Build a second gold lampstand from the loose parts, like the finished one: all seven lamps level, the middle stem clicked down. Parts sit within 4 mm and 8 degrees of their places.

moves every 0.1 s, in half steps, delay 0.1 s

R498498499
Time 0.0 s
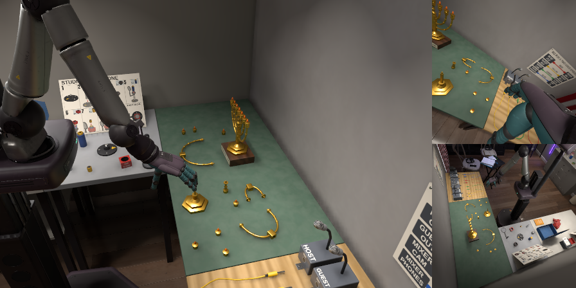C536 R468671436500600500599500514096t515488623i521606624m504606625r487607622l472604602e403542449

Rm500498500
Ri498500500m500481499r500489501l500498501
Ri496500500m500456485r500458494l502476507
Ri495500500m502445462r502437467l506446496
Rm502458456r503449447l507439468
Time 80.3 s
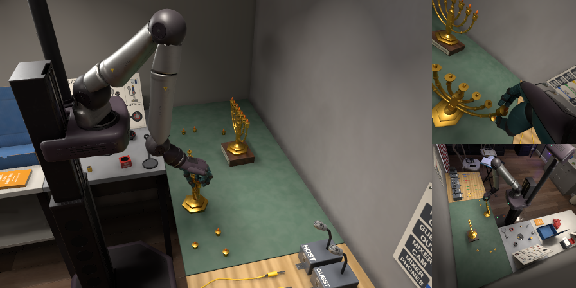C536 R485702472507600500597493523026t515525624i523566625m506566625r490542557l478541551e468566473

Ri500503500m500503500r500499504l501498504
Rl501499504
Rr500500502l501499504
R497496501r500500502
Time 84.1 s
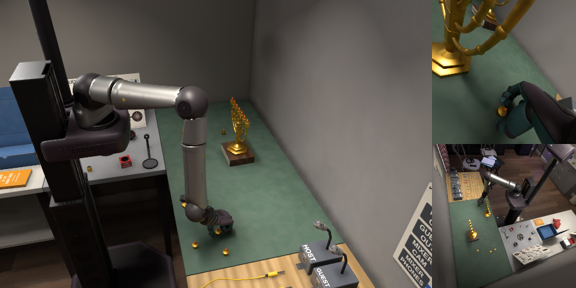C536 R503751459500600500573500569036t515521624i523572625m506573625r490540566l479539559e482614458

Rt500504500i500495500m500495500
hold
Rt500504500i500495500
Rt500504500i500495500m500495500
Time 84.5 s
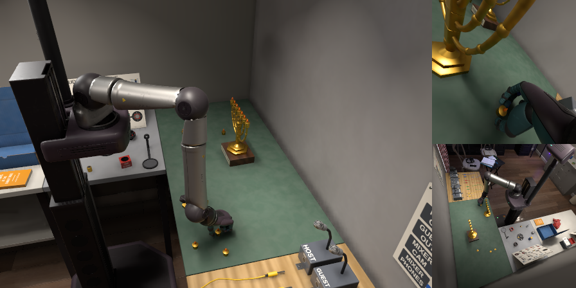C536 R503751459500600500573500569029t515525624i523568625m506568625r490540566l479539559e482614458

Ri500495500
Rt500503500i500495500m500495500
Rt500504500i500494500m500495500
Ri500495500m500495500
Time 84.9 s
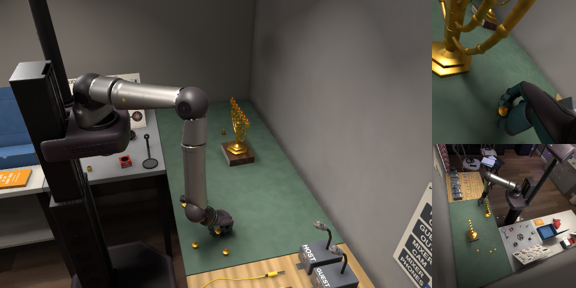C536 R503751459500600500573500569020t515528624i523562626m506563625r490540566l479539559e482614458

Rt500504500i500494500m500495500
Rt500501500i500498500m500499500
Rt501507498i499497498m500498498r500500499
Rt501513496i499495497m500496497r500500497l500501498
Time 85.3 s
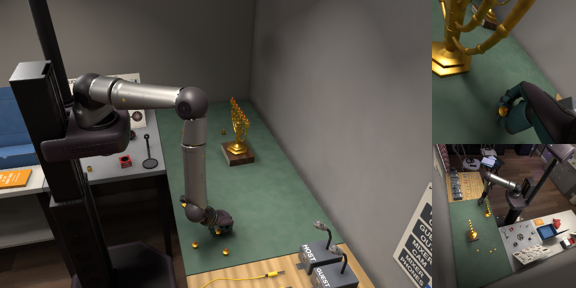C536 R503751459500600500573500569015t515529625i524559626m506560626r490540566l479539559e482614458

Rt501516495i499493497m500494497l501500497
R497492501i499493498r500500497l501500497
R497484501i499492498m500494498r500500497l501501498
R497472501r500500497l501500498
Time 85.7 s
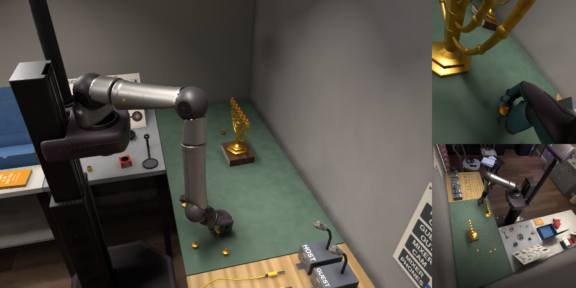C536 R503751459500600500573500569011t515533623i524558625m506560625r490540562l479539556e482614458

R497466501r500500497l500500498
R498460499t502513496m499493497r500500497l500500498
R500460500
R500470500r500501498l500501498
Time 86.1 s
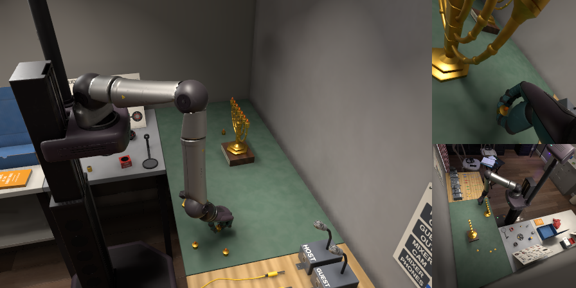C536 R503745459500600500573500569011t515532624i525557625m506559625r490540559l479540554e482610459

hold
R497494501
Ri498493497m500495498r499501499l500501499
hold
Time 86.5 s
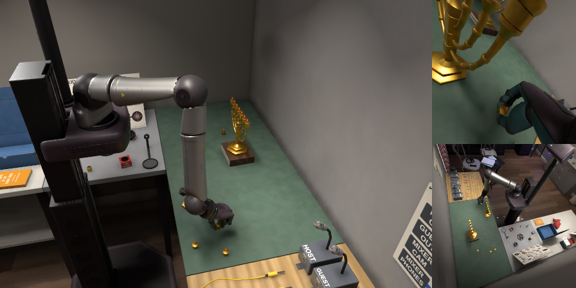C536 R503743459500600500573500569010t515533623i525557625m506558624r491541557l479540552e482606459

hold
R497490501r500501499l500501499
R497478501
R496456503
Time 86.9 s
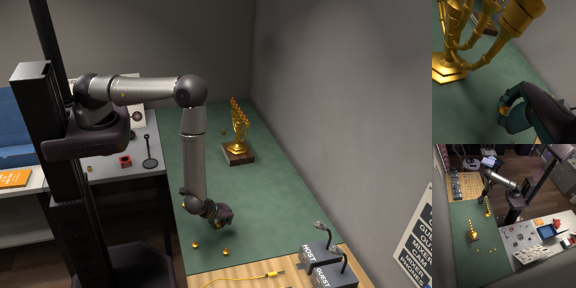C536 R503742459500600500573500569010t515533623i524558625m506559625r490542556l478542551e482606459

R496436507501502498500
R494410512
R491390518501504498500
R489374521503506499500
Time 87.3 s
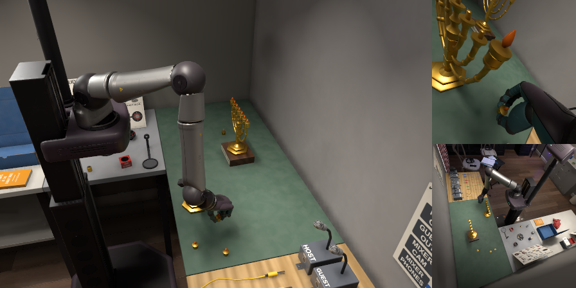C536 R502731460501600500573499568010t515533623i524558625m506559625r490542556l478542551e480597461

R488368523503506499500
R486364522503506499500
R487364525503506499500
R487366525503506499500
